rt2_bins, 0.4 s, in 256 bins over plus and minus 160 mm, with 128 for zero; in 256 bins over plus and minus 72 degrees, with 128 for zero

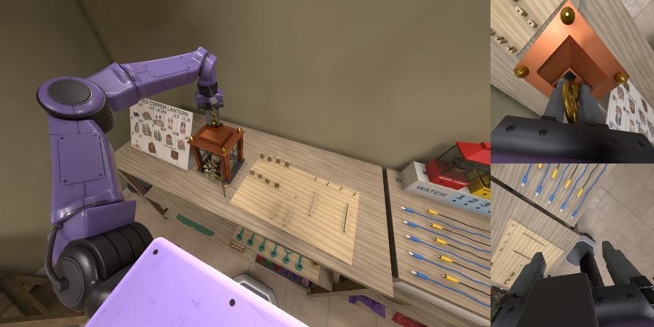R 462 -479 400, 0 0 -100, -71 -71 0, 94. L 570 398 290, 0 0 -100, -57 82 0, 24. Base. Head 26 50. Camera 119 34 692, 58 28 -77, 44 -90 0

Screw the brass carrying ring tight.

0 128 128 128 128 128 128 0 127 128 128 128 128 169 81 128 128 128 128 128
